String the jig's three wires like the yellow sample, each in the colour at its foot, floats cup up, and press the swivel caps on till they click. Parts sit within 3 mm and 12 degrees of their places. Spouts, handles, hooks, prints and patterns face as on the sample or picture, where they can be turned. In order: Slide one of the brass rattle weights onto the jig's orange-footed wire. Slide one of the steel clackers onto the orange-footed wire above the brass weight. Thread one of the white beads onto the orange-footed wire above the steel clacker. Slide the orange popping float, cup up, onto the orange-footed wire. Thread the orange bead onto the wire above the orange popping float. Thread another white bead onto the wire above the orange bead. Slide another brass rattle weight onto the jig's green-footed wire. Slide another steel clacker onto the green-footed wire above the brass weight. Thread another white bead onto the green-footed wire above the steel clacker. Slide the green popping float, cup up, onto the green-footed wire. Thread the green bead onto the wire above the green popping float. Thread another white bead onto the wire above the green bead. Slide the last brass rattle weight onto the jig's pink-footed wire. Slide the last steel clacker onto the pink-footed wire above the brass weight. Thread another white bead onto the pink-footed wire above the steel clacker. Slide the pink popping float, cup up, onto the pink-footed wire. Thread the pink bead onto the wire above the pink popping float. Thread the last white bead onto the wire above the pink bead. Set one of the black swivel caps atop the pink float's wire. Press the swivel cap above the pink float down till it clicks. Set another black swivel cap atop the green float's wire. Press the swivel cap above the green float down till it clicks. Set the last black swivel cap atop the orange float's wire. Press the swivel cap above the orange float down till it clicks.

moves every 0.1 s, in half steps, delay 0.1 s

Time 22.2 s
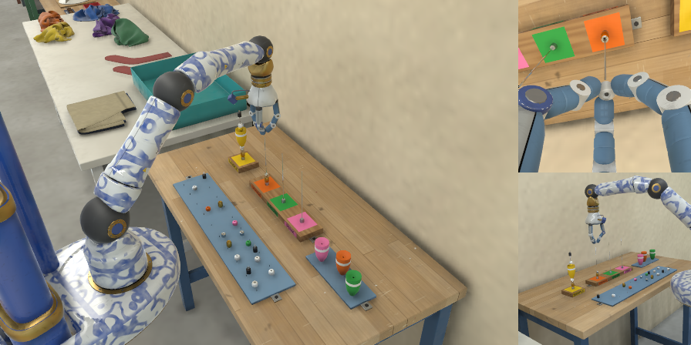C535 R490690578500600500527500596009t500488646i513507646m490505646e439626514

R502524498
R500524500
R500528500
R500540500
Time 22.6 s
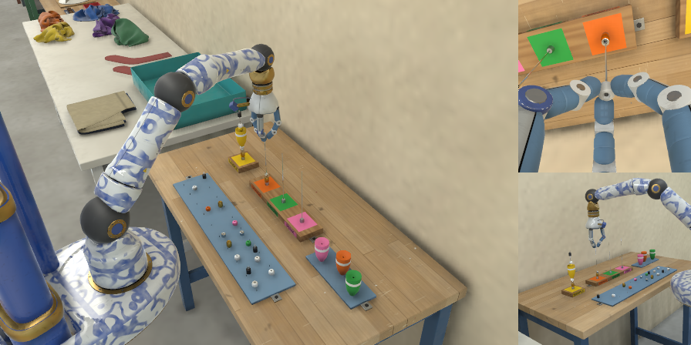C535 R490695577500600500527500596009t500488646i513507646m490505646e440627514

R500554500e512508498
R500566500e514510500
R500572500t500507496i490494494m509496495
R500558500t500502499i496498499m503499499
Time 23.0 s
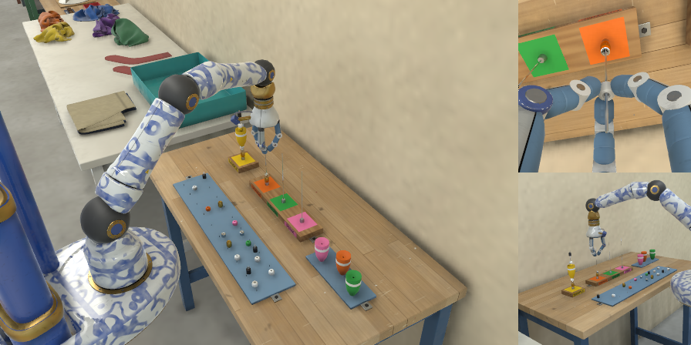C535 R490709577500600500527500596009t500488646i513507646m490505646e442628514

R500534500t500499500i501500500m499500500
R500514498t500499500i501501500m499501500
Rt500498500i501501500m499501500
Rt500498500i502501500m498501500
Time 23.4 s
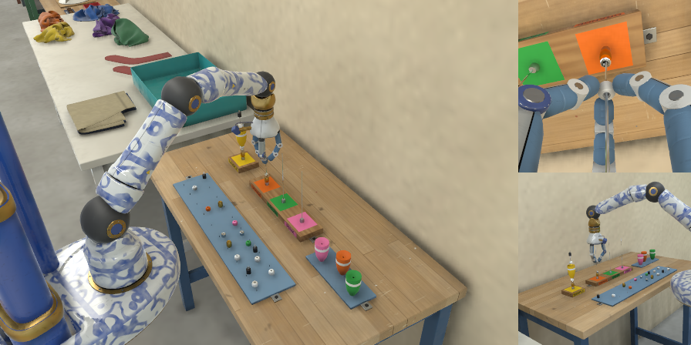C535 R490716577500600500527500596013t500486646i515509646m488506646e443630515

Rt500494500i505503500m494503500
Rt500494500m494504500
Rt500495500i503501500
Rm497502500
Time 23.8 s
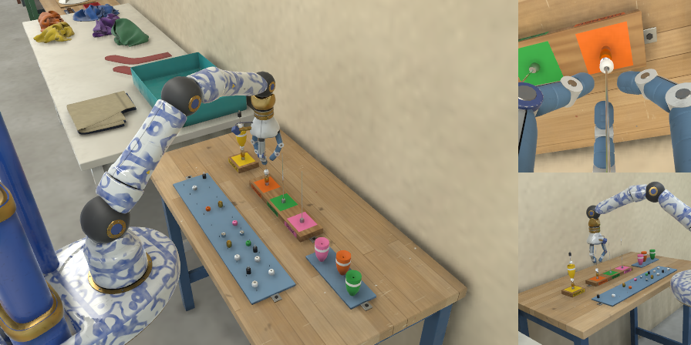C535 R490716577500600500527500596024t500480646i519511646m483509646e443630515

R496500485
R490500468t500499500
R485496444
R480496425t500497500i502502500m498502500
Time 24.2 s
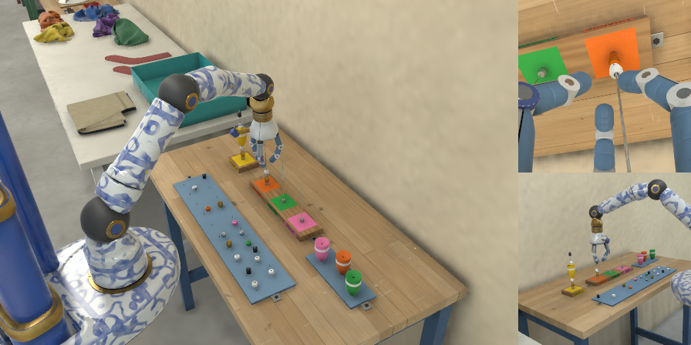C535 R489716573500600500527500596027t500478646i519511646m481511646e442627513

R476498410t500492500i507504500m493504500
R473498402500502500500t500488500i510506500m490506500
R477498396500506502500
R486500393498508502500
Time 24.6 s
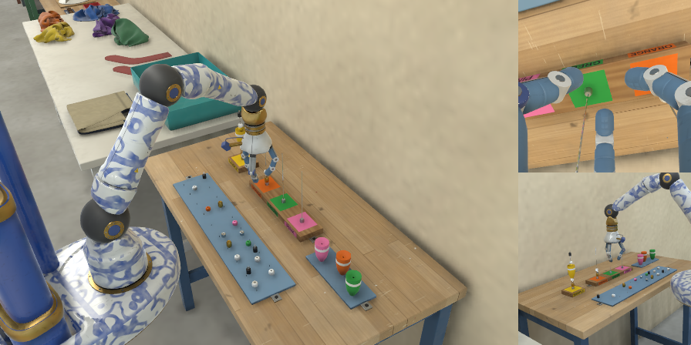C535 R484715553501600501528499596045t500469646i526515646m474515646e436616501

R509502398498510502500
R533504404498512502500
R549508406498514502500
R555510406500514500500
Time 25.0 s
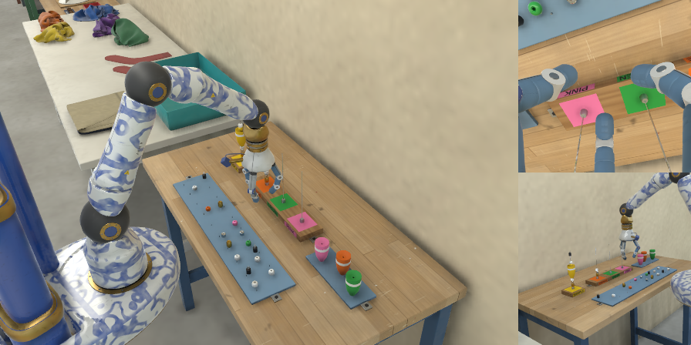C535 R487716531500600500536500593052t500466646i529517647m471517646e432610490

R557508409500516500500
R557508409498516500500
R560510411498516500500
R564508416500516500500
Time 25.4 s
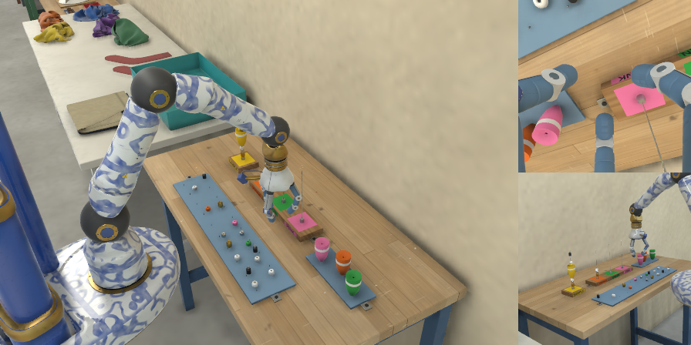C535 R499718511500600500546500589052t500466646i529517647m471517646e436611484

R571508421500516498500
R576508427498516498500
R581508434498514500500
R589508441500512500500
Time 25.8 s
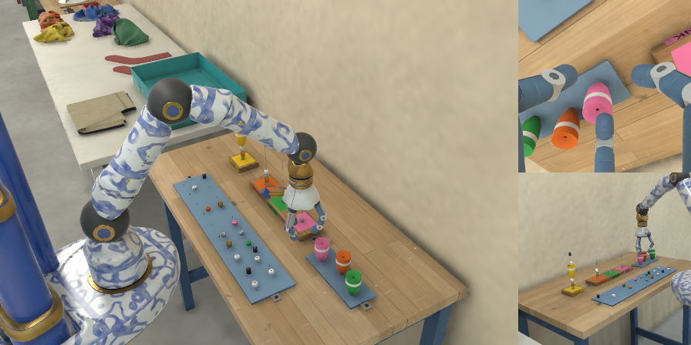C535 R515720494500600500557500582052t500466646i529517647m471517646e445615480

R594508446500510498500
R593506454498510498500
R575504466
R554504477500504498500
